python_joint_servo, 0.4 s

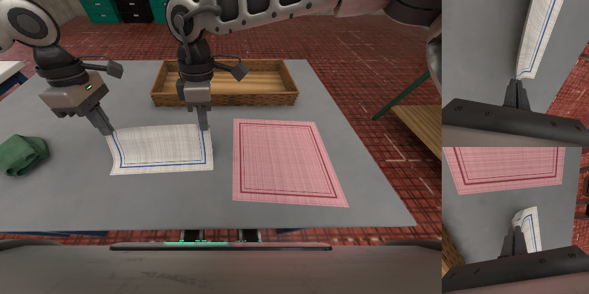R joints 110 4 -108 88 -58 78 -19, 373 45 890, -18 -1 -98, -98 -7 18, 2. L joints 111 66 -109 114 106 -93 -40, 357 290 889, -18 -1 -98, -98 -7 18, 1. Torso joints 313. Base. Head 0 56. Camera 111 0 1174, 56 0 -83, 0 -100 0
right.servo_j([1.922, 0.063, -1.892, 1.528, -1.019, 1.362, -0.324])
right.gripper.move(0.002)
left.servo_j([1.937, 1.155, -1.909, 1.991, 1.843, -1.625, -0.689])
left.gripper.move(0.001)
torso.move(0.313)
base.move(0.000, 0.000, 0.000)
head.move(0.000, 0.977)

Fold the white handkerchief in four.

right.servo_j([1.724, -0.046, -1.939, 1.137, -1.015, 1.456, -0.577])
right.gripper.move(0.000)
left.servo_j([1.760, 0.959, -1.938, 1.650, 1.858, -1.570, -0.857])
left.gripper.move(0.000)
head.move(0.000, 0.975)
